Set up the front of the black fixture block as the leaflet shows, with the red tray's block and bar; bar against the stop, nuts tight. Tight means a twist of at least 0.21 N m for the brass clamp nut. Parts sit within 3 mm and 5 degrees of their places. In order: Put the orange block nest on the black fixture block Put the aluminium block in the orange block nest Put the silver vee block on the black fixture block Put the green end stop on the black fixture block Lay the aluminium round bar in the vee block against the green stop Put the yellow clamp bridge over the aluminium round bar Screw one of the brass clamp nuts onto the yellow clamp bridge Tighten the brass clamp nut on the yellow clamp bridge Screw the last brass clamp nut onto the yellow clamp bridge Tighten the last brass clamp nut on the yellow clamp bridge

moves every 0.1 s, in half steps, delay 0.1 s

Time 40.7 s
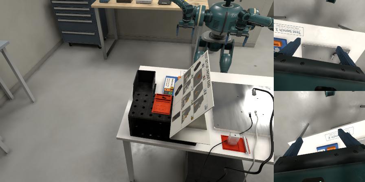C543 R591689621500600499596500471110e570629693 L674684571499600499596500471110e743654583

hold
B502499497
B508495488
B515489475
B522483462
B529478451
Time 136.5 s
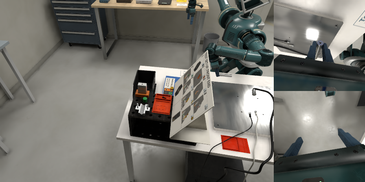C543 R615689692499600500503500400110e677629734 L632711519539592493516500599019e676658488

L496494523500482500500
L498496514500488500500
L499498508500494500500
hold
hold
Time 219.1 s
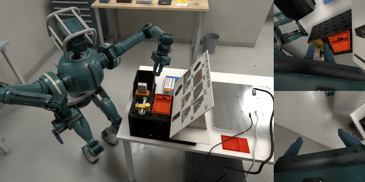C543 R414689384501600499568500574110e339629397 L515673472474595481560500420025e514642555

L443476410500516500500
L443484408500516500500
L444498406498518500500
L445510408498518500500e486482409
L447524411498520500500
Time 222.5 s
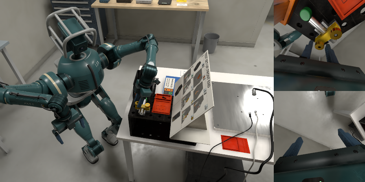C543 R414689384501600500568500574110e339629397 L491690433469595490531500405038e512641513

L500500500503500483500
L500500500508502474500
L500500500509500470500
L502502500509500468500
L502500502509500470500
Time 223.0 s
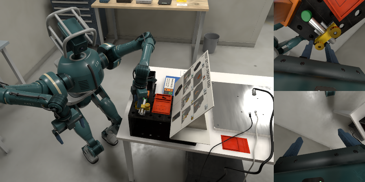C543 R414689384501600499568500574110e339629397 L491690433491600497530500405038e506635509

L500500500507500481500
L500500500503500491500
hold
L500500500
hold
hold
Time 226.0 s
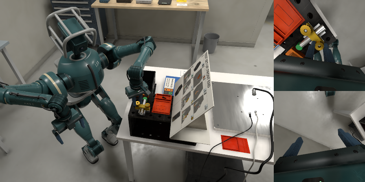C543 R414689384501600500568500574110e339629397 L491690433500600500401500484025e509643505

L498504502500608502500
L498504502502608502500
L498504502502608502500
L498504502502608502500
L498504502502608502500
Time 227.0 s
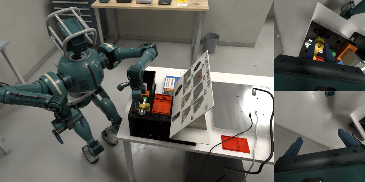C543 R414689385501600499568500574110e339629397 L491690433500600499518501598025e512651503

L498504500502608502500
L498504500502608502500
L498504500502608502500
L498504500500602502500
L498504500500564500500
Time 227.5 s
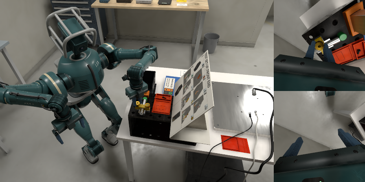C543 R414689385501600499568500574110e339629397 L491690433500600500593500538025e513655502

hold
hold
hold
L500500500
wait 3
L498502500500498500514
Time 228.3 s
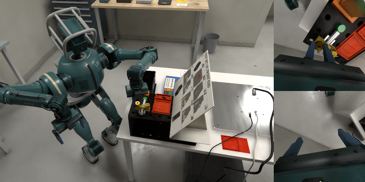C543 R414689384501600500568500574110e339629397 L491690433500600500598500520025e513656502

L498502500500490500510e496482503
L500502500502452500500e495472507
L500500500500410500500
L500500500500392500500
L500500500500388500500
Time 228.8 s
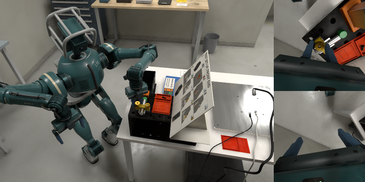C543 R414689384501600499568500574110e339629397 L491691433500600500579500561035e512651503

L500500500500388498500e495482505
L500500500500390498500
L500498500500388500500
L502498500500388500500
L500500500500390500500e493478505
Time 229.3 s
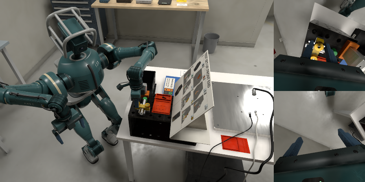C543 R414689384501600500568500574110e339629397 L491690433500600500487500599035e511647504

L500500500500390500500
L500498500500388500500
L502500500500388500500
L500500500500388498500
L500500500500390498500
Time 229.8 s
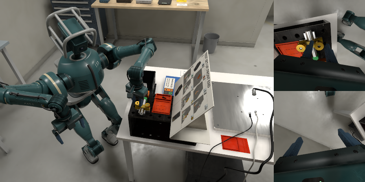C543 R414689384501600499568500574110e339629397 L491691433500600500404500529035e509642505

L500500500500390500500e488474504
L500500500500388500500e490480504
L500498500500388500500
L500500500500390500500
L500500500500390498500
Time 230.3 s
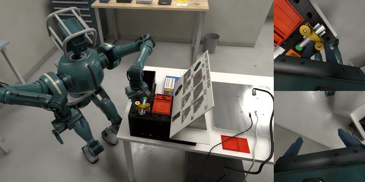C543 R414689384501600500568500574110e339629397 L491690433500600500420500440035e506637506

L500500500500390498500
L502498500500388500500
L502498500500388500500
L500500500500388500500
L500500500500390500500e478470501
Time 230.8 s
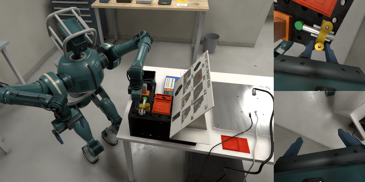C543 R414689384501600500568500574110e339629397 L491690433500600500511500401035e502631507

L500500502500388500500
L500498500500396500465
L500500500500438500500
L500500500500488500500
L500500500500544500500
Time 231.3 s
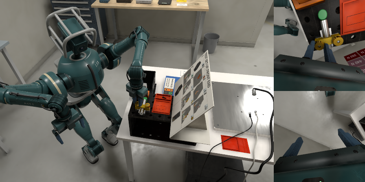C543 R414689384501600500568500573110e339629397 L491690433500600500579500438026e498626507

L500500500500586500500
L500502500500602500500
L500502500502606500500
L500502500502606500500
L498502500500606502500
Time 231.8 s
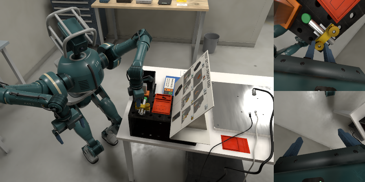C543 R414689384501600500568500574110e339629397 L491690433500600500499500400025e503632507

L498502500500606502500e514520500
L498502502500606502500
L498502502500606502500
L498502502502606502500
L498502502502606502500
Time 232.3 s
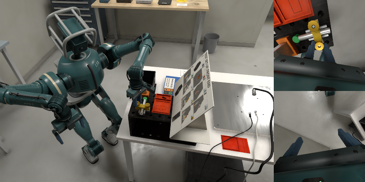C543 R414689384501600500568500573110e339629397 L491690433500600500416500446025e507638506

L498502502500608502500
L498502502500606502500e508516497
L498502502502606502500
L498502502502606502500
L498502502502606502500
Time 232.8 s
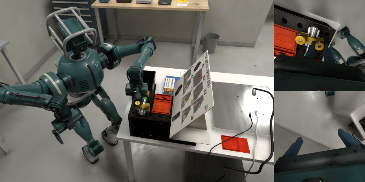C543 R414689384501600500568500574110e339629397 L491690433501600499405501532025e509643505

L498502502502608502500
L498502502502606502500
L498502502502606502500e503514495
L498502502502606502500
L498502502502606502500
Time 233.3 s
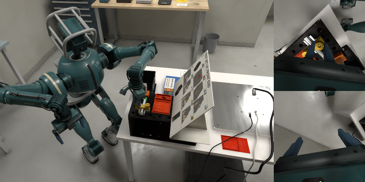C543 R414689384501600500568500574110e339629397 L491690433501600499475501597025e511648504

L498502500502608502500
L498502500502606502500
L498502500502606502500e501510496
L498502500502606500500
L498502500500606500500
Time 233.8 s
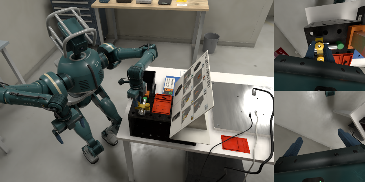C543 R414689384501600499568500574110e339629397 L491690433500600500568500573025e512652503

L498502500500606502500
L498502500500600502500
L498502500500564500500
hold
hold
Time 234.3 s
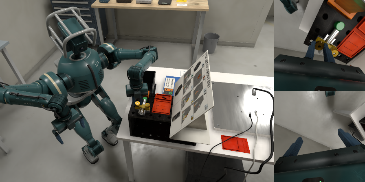C543 R414689384501600500568500574110e339629397 L492690433500600500600500505025e513655502

hold
L500500500500500500500
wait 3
L498502500500496500514
L498502500500488500510
L498502500502450500500
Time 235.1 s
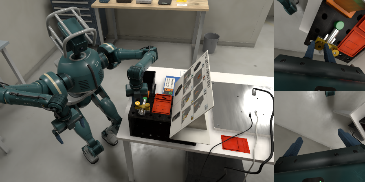C543 R414689384501600500568500574110e339629397 L491691433500600500600500509035e513655502

L500500498502410500500
L500500498500394500500
L500500500500390500500
L500500502500388498500
L500500500500388498500e497480507
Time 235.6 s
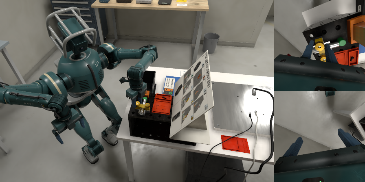C543 R414689384501600500568500574110e339629397 L491691433500600500551500586035e512653503

L500498500500390500500
L500498500500390500500
L502500500500388498500
L500500500500388498500
L500500500500388500500
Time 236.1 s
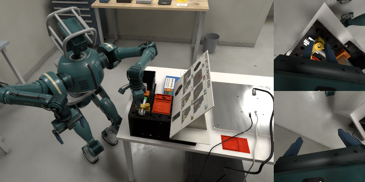C543 R414689384501600500568500574110e339629397 L491691433500600500452500588035e511648504

L500500500500388500500e493480507
L500500500500390500500
L500500500500390498500
L502500500500388498500
L500500500500388500500
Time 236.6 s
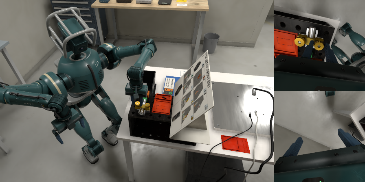C543 R414689384501600500568500574110e339629397 L491691433500600500400500492035e509643505

L500500500500388500500e491476506
L500500500500390498500
L500498500500388498500
L500500500500390500500
L502500500500390500500
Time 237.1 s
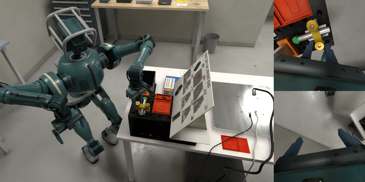C543 R414689384501600499568500574110e339629397 L491691433500600500447500415035e507638506

L500500500500388500500
L500500500500388500500e482472503
L500500500500390498500
L500498500500388498500
L500498500500396500465
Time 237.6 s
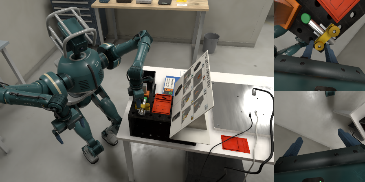C543 R414689384501600500568500574110e339629397 L491691433500600500547500412035e502631507

L502500500500438500500
L500500500500488500500
L500502500500546500500
L500502500500590502500
L500502500500608502500
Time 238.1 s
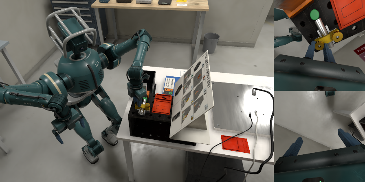C543 R414689384501600499568500574110e339629397 L491691433500600500541500409026e503632507

L500502500500612500500
L500502500500612500500
L498502500500612500500e512518498
L498502500500612500500
L498502502500612502500
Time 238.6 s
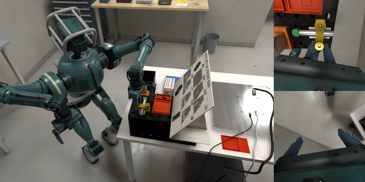C543 R414689384501600499568500574110e339629397 L491691433500600499434500425026e507638506

L498502502502612502500
L498502500500612500500
L498502500500610500500
L498502500500612502500e506516497
L498502500500612502500
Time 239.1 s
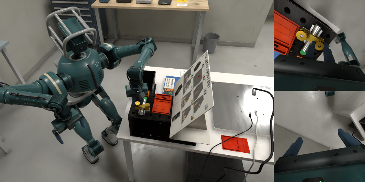C543 R414689384501600500568500574110e339629397 L491691433500600500402500519025e509643505

L498502500500612502500
L498502500500610502500
L498502500500610502500
L498502500500612502500
L496502501502612502500e503512495
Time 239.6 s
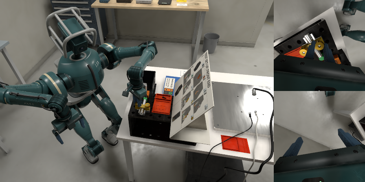C543 R414689384501600500568500574110e339629397 L492691433501600499457501590025e511649504

L496502501502612502500
L496502501502612502500
L496502501502612502500
L496502501502610502500
L496502501502612502500
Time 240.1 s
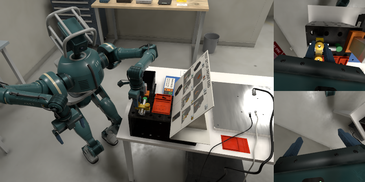C543 R414689384501600500568500574110e339629397 L492691433501600499564500576025e512653503

L496502501502612502500e502512498
L496502503502612502500
L496502503502604502500
L496502501502564502500
L496502501502524502500
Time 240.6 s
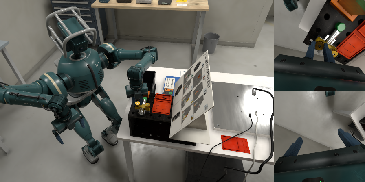C543 R414689384501600500568500574110e339629397 L492691433500600500600500508025e513656502

hold
hold
L500500500500500500500
hold
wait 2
L498502500500496500515
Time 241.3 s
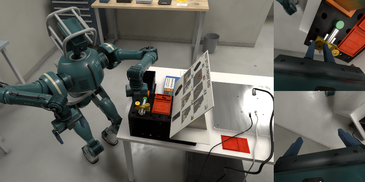C543 R414689384501600500568500574110e339629397 L492691433500600500600500505025e513656502

L496502501500486500510
L498502500500450500500e496482503
L500500500500410500500e495470509
L502498502500392500500
L500500502500390500500
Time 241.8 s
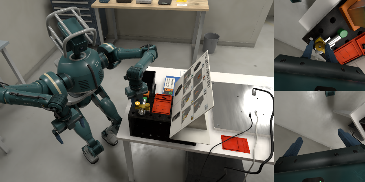C543 R414689384501600499568500574110e339629397 L491691433500600500581500558035e512652503

L500500500500390500500e494480503
L500500500500388500500
L500500500500388500500
L502500500500390500500
L502498500500388498500
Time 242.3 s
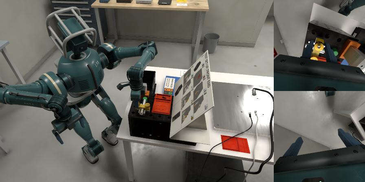C543 R414689384501600500568500574110e339629397 L491691433500600500491500600035e511647504

L500500500500388498500e493478505
L498500500500388500500
L500500500500388500500
L502500500500390500500
L500500500500390500500
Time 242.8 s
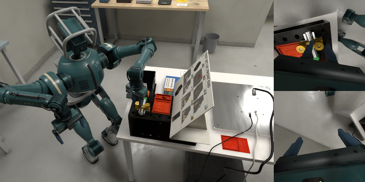C543 R414689384501600500568500574110e339629397 L491691433500600500406500533035e509643505

L500500500500388498500e488474504
L500500500500388498500
L500500500500388500500
L500500500500390500500
L500498500500390500500
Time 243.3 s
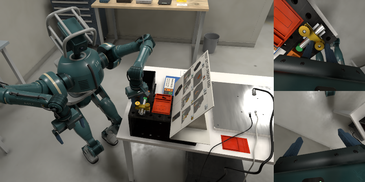C543 R414689384501600499568500574110e339629397 L491691433500600500418500443035e506637506

L500500500500388500500
L500500500500388498500
L500500500502390498500
L502498500500390500500
L502500500500388500500
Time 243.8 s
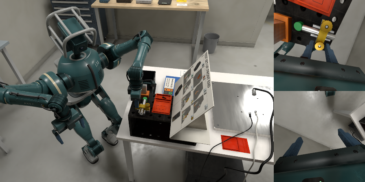C543 R414689384501600500568500574110e339629397 L491691433500600500507500400035e503631507

L500500500500388500500
L500498500500396500465
L500500500500438500500
L500500500500488500500
L500502500500546500500
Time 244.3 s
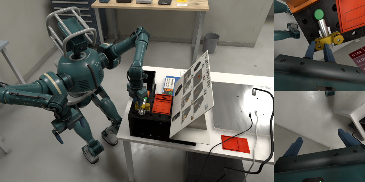C543 R414689384501600500568500574110e339629397 L491691433500600500565500424026e499627507

L500502500500590500500
L500502500500608500500
L498502500500612500500
L498502500500612502500e514522498
L498502500500614502500
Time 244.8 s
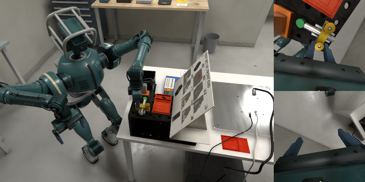C543 R414689384501600500568500573110e339629397 L491691433500600500470500404025e504633507

L498502500500612500500
L498502502500610500500
L498502502500612502500
L498502502500612502500
L498502502500612502500e510518496
